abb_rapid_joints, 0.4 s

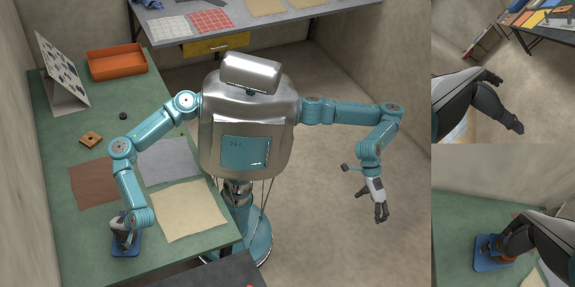R joints 72 53 -75 81 56 -115 145, 466 -457 117, 1 0 -100, -50 -86 0, 4, tips 16 34 124, 16 62 125, 6 45 69. L joints 119 93 -101 131 64 -85 65, 400 430 282, 0 0 -100, -88 -47 0, 96, tips 15 12 123, 21 -106 124, 4 -106 125. Torso joints 343. Base. Camera 1261 -132 1512, -68 1 -73, -3 100 3
T_ROB_R: MoveAbsJ [72.5,52.6,-75.4,81.5,56.1,-114.6,144.6], vmax, fine, tool0;
T_ROB_R: g_MoveTo 4.1;
T_ROB_R: Set_thumb [15.6,34.2,124.0];
T_ROB_R: Set_index [15.9,61.6,125.1];
T_ROB_R: Set_middle [6.4,45.0,69.4];
T_ROB_L: MoveAbsJ [119.1,92.9,-100.7,130.8,63.8,-84.7,65.2], vmax, fine, tool0;
T_ROB_L: g_MoveTo 96.0;
T_ROB_L: Set_thumb [15.2,12.0,123.1];
T_ROB_L: Set_index [21.2,-105.7,124.2];
T_ROB_L: Set_middle [4.1,-106.2,125.3];
Set_torso [343.4];
Set_base [0.0,0.0,0.0];

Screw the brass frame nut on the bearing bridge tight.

T_ROB_R: g_MoveTo 1.1;
T_ROB_R: Set_thumb [3.7,37.6,123.7];
T_ROB_R: Set_index [28.0,59.1,125.2];
